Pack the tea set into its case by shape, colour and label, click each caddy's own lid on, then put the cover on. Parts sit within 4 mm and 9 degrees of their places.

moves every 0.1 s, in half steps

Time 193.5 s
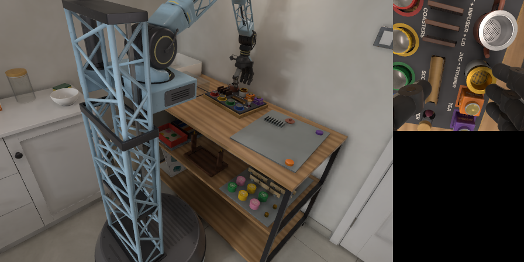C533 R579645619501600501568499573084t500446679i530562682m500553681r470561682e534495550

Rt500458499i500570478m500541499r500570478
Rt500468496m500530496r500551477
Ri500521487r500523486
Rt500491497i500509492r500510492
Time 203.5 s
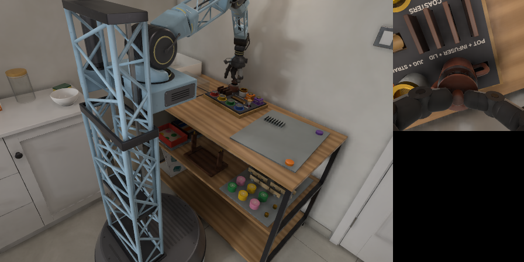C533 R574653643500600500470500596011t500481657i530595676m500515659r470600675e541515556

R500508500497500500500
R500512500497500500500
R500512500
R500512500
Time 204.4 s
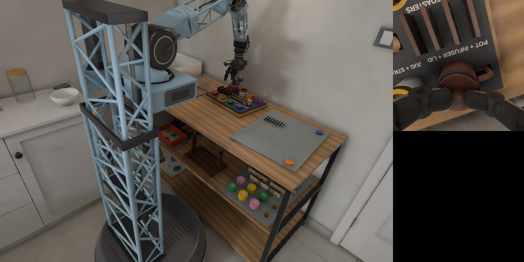C533 R574656643500600499470501596011t500481657i530595676m500515659r470600675e541519557

Rt500501500m500499500
R500498500t500499500m500501500
hold
R500498500t500499500m500501500
R500496500t500498500
R500494500t500495499m500504499
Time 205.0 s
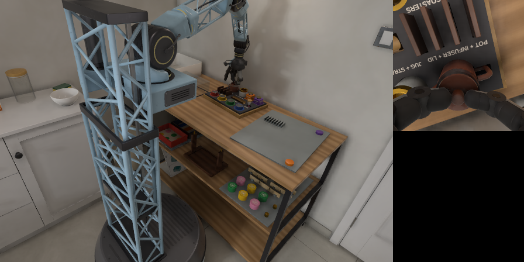C533 R574656643500600499470501596015t500479657i530595676m500517660r470600675e541519557

R500492497t500492500i500513493m500509500r500511493
R502478488t500490501i500519489m500511500r500518488
R506462471500502500500t500489501i500520488m500512501r500518487
R515454434500504500500t500490502i500517488m500510500r500514490
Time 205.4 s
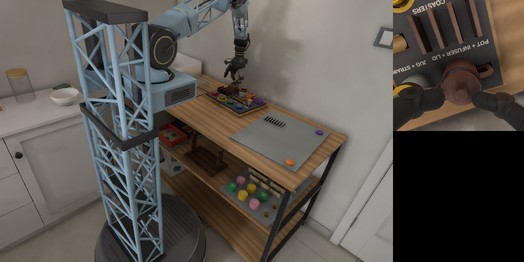C533 R575652641500600499471501596035t500470658i530612667m500528660r470615665e541514555

R522460395500506500500i500512491r500509493
R528476372499508502500t500496501
R529488364499510502500t500498499i500504497r500502498
R528500363499510502500
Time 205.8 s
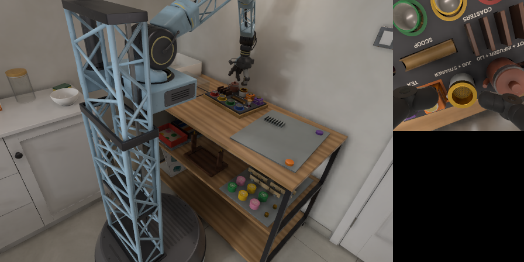C533 R580647618500600499476501597048t500464658i530624658m500534660r470624658e545498542

R528500363500510500500r500501499
R529500362500510500500r500503497
R530498363499512502500i500502498r500504496
R530500363499512502500
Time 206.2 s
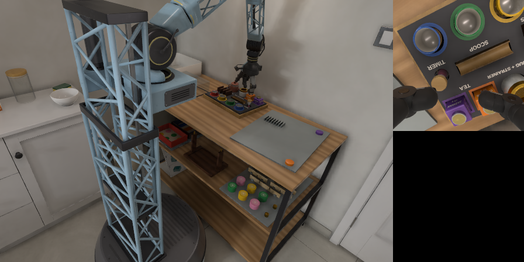C533 R586647591500600500483500599048t500463658i530623659m500534660r470622659e550488528

R529500364499512502500
R529500362497512500500r500504496
R529500362497512500500
R530500363500512500500i500503497
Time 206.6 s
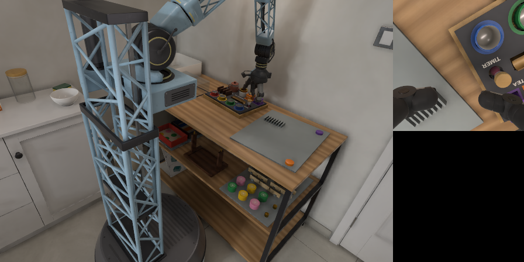C533 R592647563500600499491501600048t500463658i530623659m500534660r470622659e554481513

R528500363500512500500
R530498363500514500500
R528500363500514500500
R529500362500512500500
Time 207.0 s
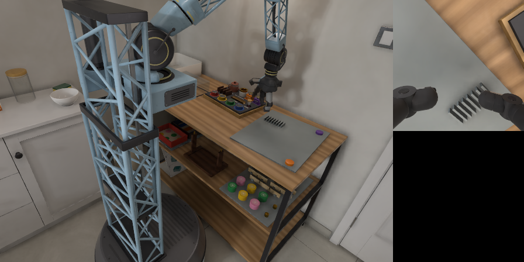C533 R598647536500600500500500600048t500463658i530622659m500534660r470622659e557477497

R529500362497512500500
R529500362497512500500
R529500364500512500500
R528500363500512500500
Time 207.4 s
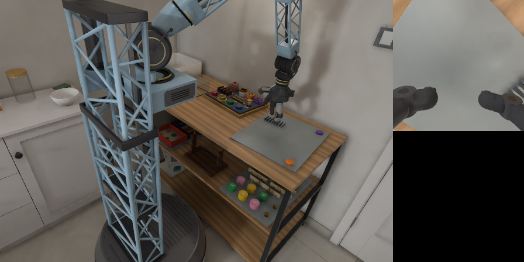C533 R604647509500600500508500600048t500463658i530622659m500534660r470622659e560475480

R529500362500512500500
R529504364498510499500
R529510364498510499500
R526528367500510500500
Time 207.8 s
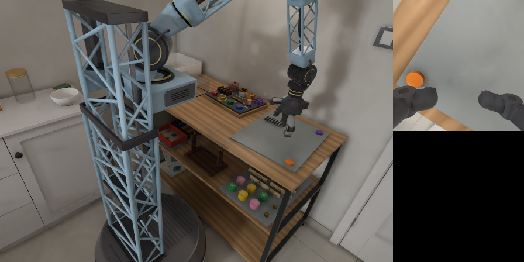C533 R611647482500600500516500599048t500463658i530622659m500534660r470622659e562475462

R524546376500510500500
R519572401500508500500
R516584429498506499500
R506580463
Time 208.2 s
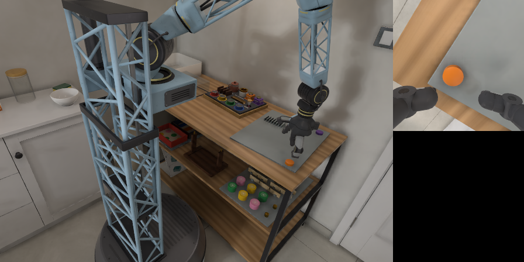C533 R615660461499600501522499598048t500463658i530622659m500534660r470622659e569486448

R503560484
R500532497
R502512501
hold
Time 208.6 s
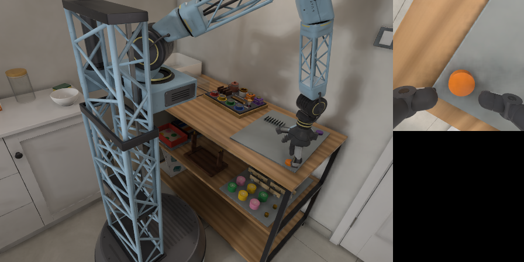C533 R616668459500600500522500598048t500463658i530622659m500534660r470622659e573492448

hold
hold
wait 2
R497502503
R495506506
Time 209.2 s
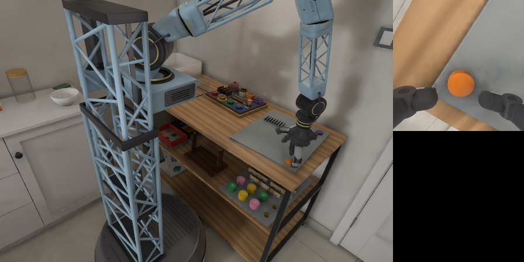C533 R615669460500600500522500598048t500463658i530622659m500534660r470622659e573492449

R495510506
R499510504
R500512500
R500512500
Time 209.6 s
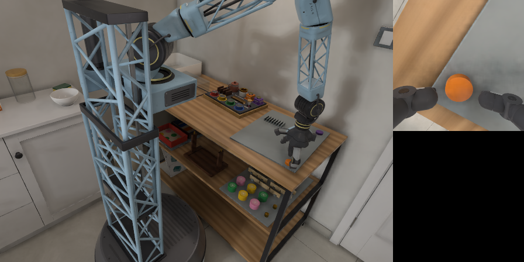C533 R615671460500600500522500598048t500463658i530622659m500534660r470622659e574494450

R500512500
R500512500
R499512502
R499512502
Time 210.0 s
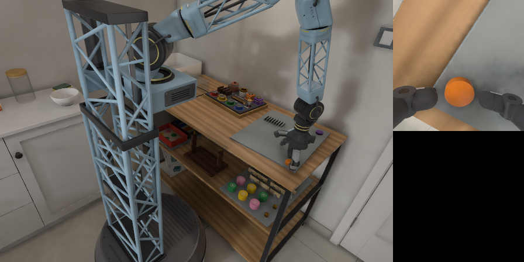C533 R615673460500600500522500598048t500463658i530622659m500534660r470622659e575496450

R499512502
R500512500
R500512500
R500512500
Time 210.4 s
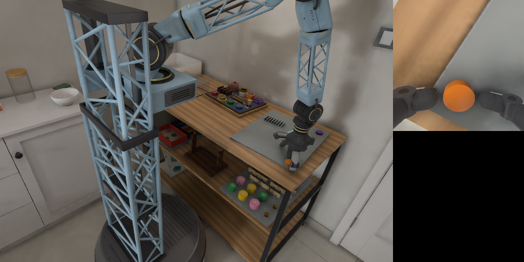C533 R615676460500600500522500598048t500463657i530622659m500534659r470622659e576498451

R500500500
Rm500500501
hold
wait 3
Ri500502498r500503497
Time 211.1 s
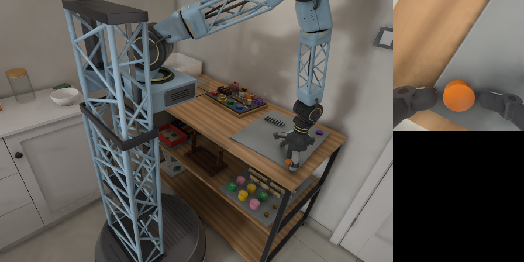C533 R615675460500600500522500598049t500463657i530622659m500534660r470622660e576498451

Rt500504500m500496500
Rt500508500m500492500
Rt500511500m500489500
Rt500502500m500497500r500503497
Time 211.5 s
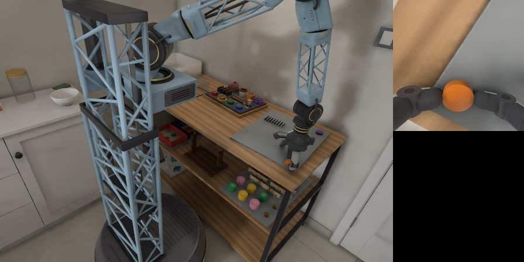C533 R615675460500600500522500598034t500470658i530621660m500527660r470621660e576498451

Rt500502499i500501499m500496498r500501499
R500500500t500503498i500496503m500493497r500497503
R499480502i500493506r500494505
R499452504500498500500t500504499i500492506m500493498r500492506
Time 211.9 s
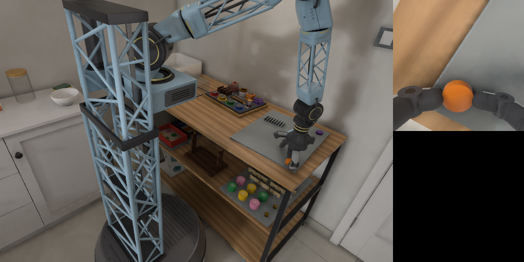C533 R615673460500600500522500598032t500470657i530615665m500526659r470617664e576497450

R497418521500490500500t500505499i500493505r500492506
R496396544499480502500r500494504
R494396574499470502500i500494504m500493498r500495504
R491414600500464500500r500495503
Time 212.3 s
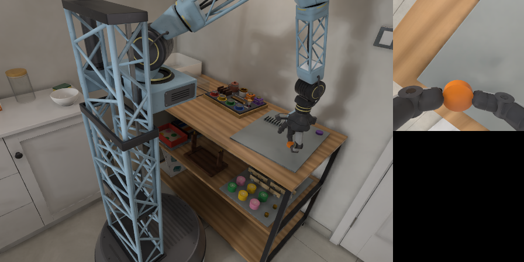C533 R614654471500600500507500600032t500470658i530608670m500526659r470609670e567483453

R487440620500462500500
R486460630499460502500i500497501r500497502
R487478639500458503500i500498501r500496502
R487490639502456501500i500497501
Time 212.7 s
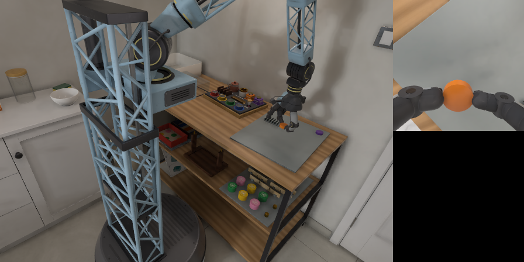C533 R611647497500600500478500598032t500470658i530604672m500526659r470603673e563477465

R488498637502454501500i500495502r500498501
R487500639500454500500r500497501
R487500639500454500500i500495503
R485500637501452498500i500495502r500497501
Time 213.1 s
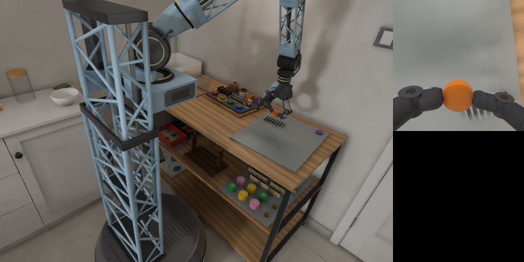C533 R608647524500600499448500586032t500470658i530598675m500526659r470600674e564479478

R485500637501452498500r500496502
R487500639503452500500r500495502
R487502639502452501500
R487500636500452500500
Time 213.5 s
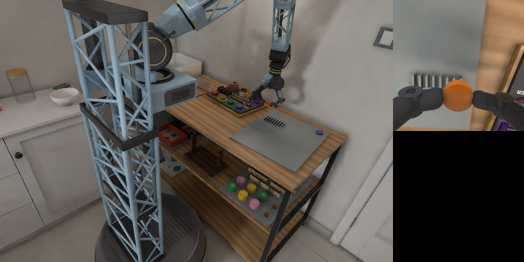C533 R605647551499600500423500563032t500470658i530595676m500526659r470595676e566485490

R485500637501454498500
R485498637501456498500
R487500636501456498500
R487500636501458498500
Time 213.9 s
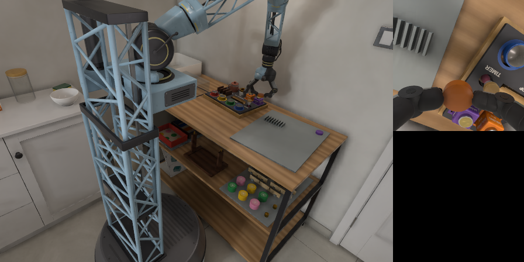C533 R602647579500600500407500536032t500470658i530595676m500526659r470594676e567494504

R485502637501460498500
R485504637500462500500
R487518626500468500500
R489534609501472498500
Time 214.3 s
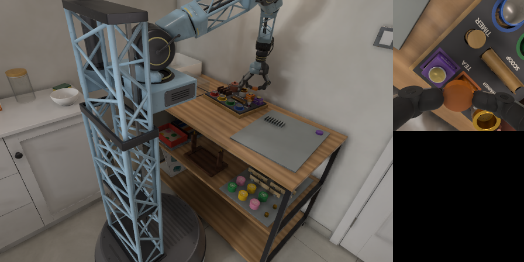C533 R599649605499600499401500512032t500470658i530595676m500526659r470594676e567506519

R492544577501480498500
R495546543501488498500
R500534513
R502516501
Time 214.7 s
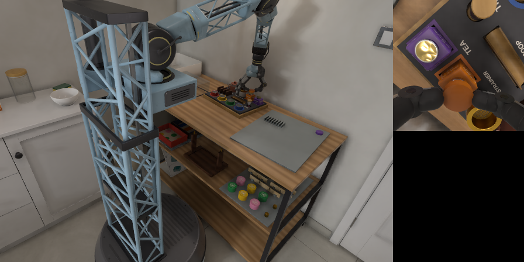C533 R598657613500600499400500504032t500470658i530595676m500526659r470594676e567517527

R501502498
hold
hold
R500500500
R500504500503500500500
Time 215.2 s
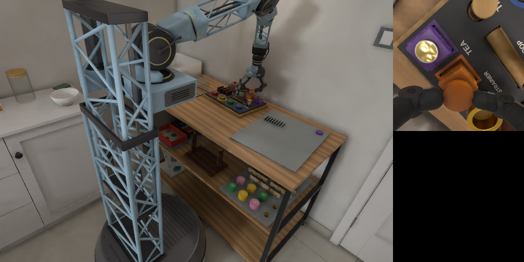C533 R598657613500600500400500505032t500470658i530595676m500526659r470594676e567517527

R500510500
R500512500501500498500
R499512502
R499512502
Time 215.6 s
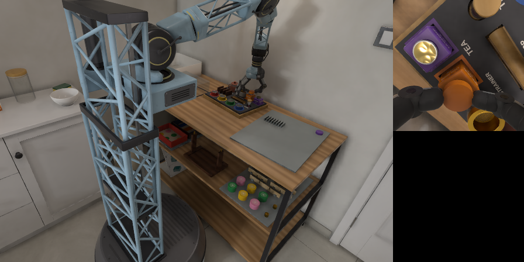C533 R598659613501600501400501505032t500470658i530595676m500526659r470594676e567518527

R501512498
R501512498
R498512499
hold
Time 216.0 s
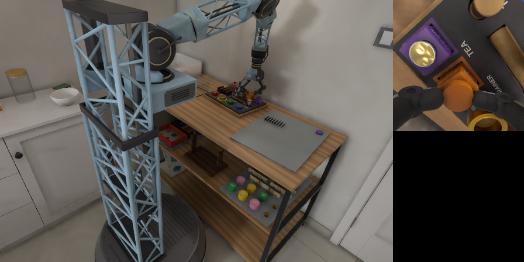C533 R598662613501600501400501505032t500470658i530595676m500526659r470594676e567519528

hold
R501502498
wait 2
Rt500502499m500496499
Rt500499500m500499500
Rm500501500
Rt500499500
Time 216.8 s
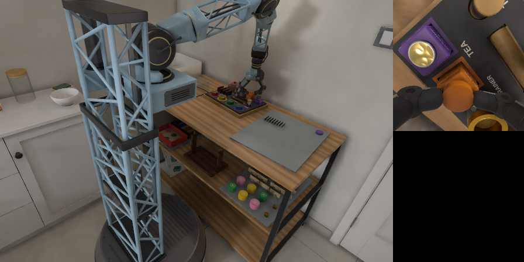C533 R598662613501600501400501505034t500469657i530595676m500527660r470594676e567520528

Rt500499500m500501500
Rt500498500m500501500
Rt500495500m500505500
Rm500505500
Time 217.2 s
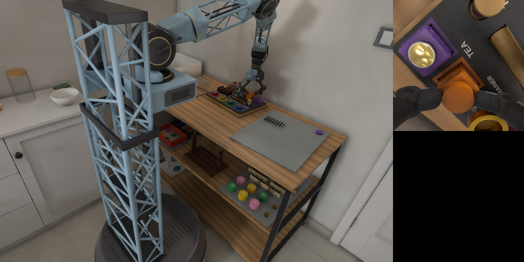C533 R598662613501600501400501505039t500467657i530595676m500529659r470594676e567520528

Rt500498500m500505500
hold
Rt500498502i500530481m500502501r500530481
Rt500500501i500528483m500497500r500528483
R501486498t500502500i500514491m500493499r500514491
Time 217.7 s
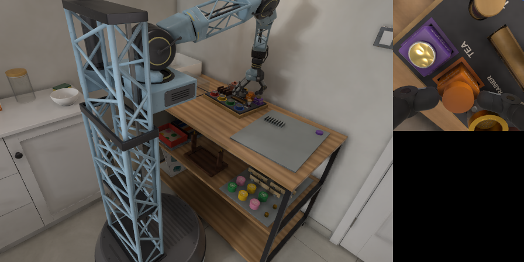C533 R598662613501600501400501505044t500465658i530617664m500532659r470616664e567520528

R503460497t500503500i500495504m500492498r500495503e501476483
R514430483t500500499i500505495m500503501r500506495
R532408462t500499500
R558410439
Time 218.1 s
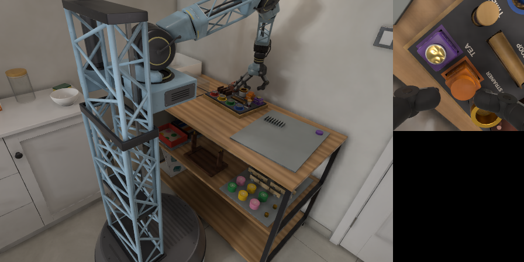C533 R601650610501600501400501505041t500466658i530621660m500530659r470622659e567512522

R574430419
R586456405
R590478398
R591490396
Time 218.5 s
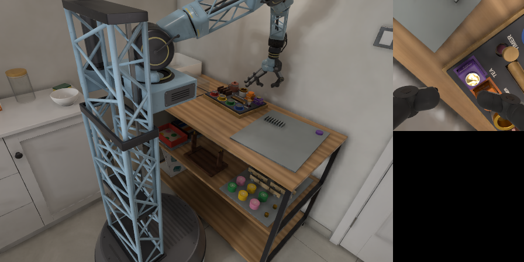C533 R617640593501600501400501504044t500465658i530624657m500532660r470625657e572505507

R593498398
R593500398e530518428
R593500398
R591500396
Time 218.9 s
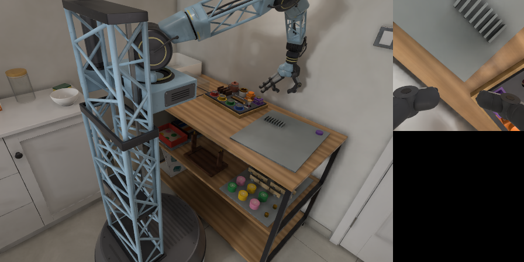C533 R635639572500600501400500504044t500465658i530624657m500532660r470625657e578508493

R591500399
R590502401
R590506398497500500500
R590516398
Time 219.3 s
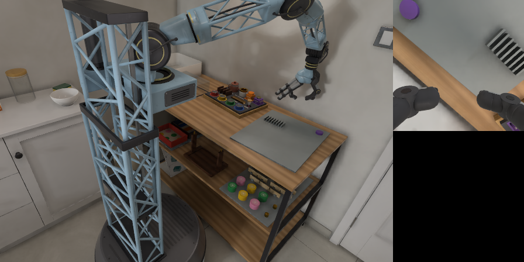C533 R654640552500600501400500504044t500465658i530624657m500532660r470625657e582513482

R589528399
R584548408
R574570416
R559590434e521594478
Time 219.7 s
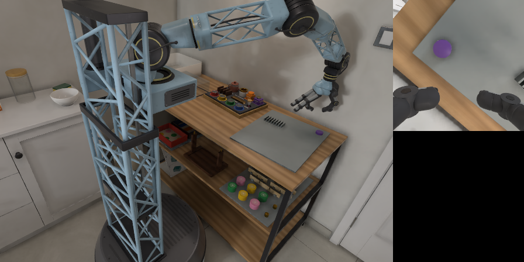C533 R671648534499600500400499504044t500465658i530624657m500532660r470625657e587527475

R540602453e519596493
R523596473
R511576491
R503548500
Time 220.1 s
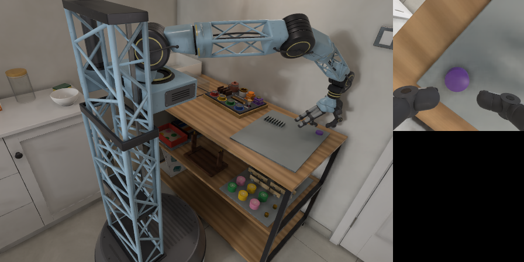C533 R677667527499600500400499504044t500465658i530624657m500532660r470625657e590544475

R500522500
hold
hold
hold
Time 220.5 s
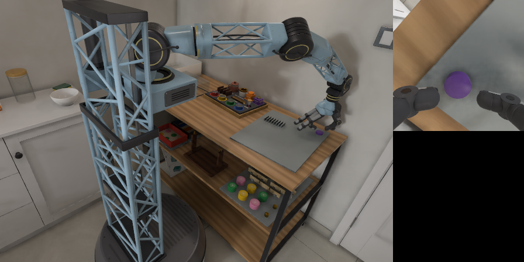C533 R678670527500600500400500505044t500465658i530624657m500532660r470625657e590546475

hold
hold
R499500502
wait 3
Rt500498500m500502500
R500504497
R501506496
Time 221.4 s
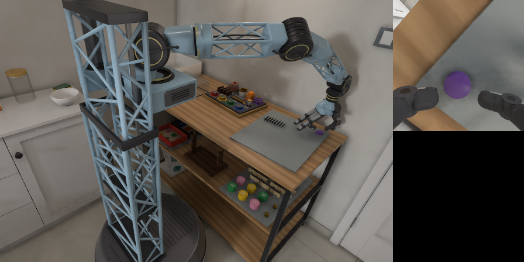C533 R677670527500600500400500505047t500464658i530624657m500534660r470625657e590546475

R502510494
R501510496
R498512499
R500510500
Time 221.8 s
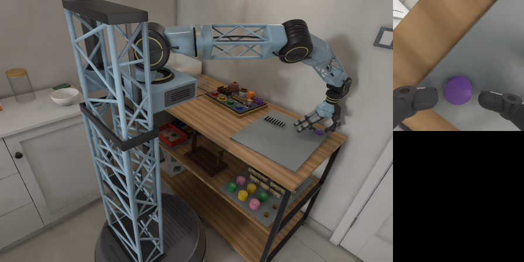C533 R677672526500600500400500505047t500464658i530624657m500534660r470625657e590548475

R502512501
R502512501
R500512500
R498512499
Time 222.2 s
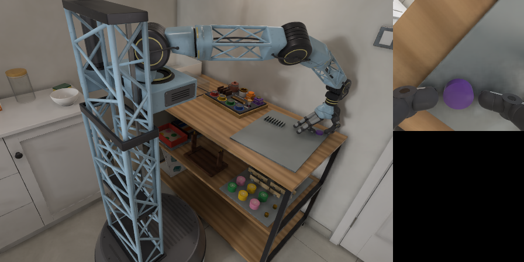C533 R678675526500600500400500505047t500464658i530624657m500534660r470625657e590550476

R498512499
R499512502
R500500500
hold
